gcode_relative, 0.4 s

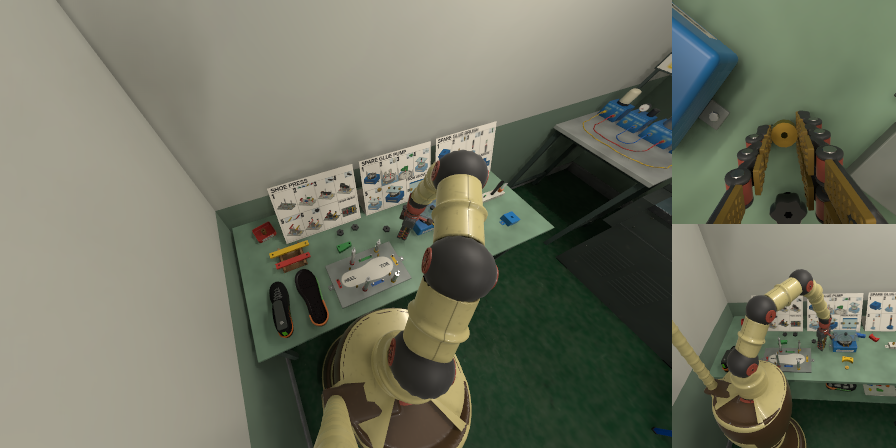R 569 -268 27, 0 -1 -100, -81 58 0, 24. Base. Camera 49 175 1014, 54 -10 -84, -18 -98 0

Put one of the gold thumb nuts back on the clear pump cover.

G91 G1 X0.7 Y-0.2 Z30.2 A0.2 B0.2 C8.4 S19.1
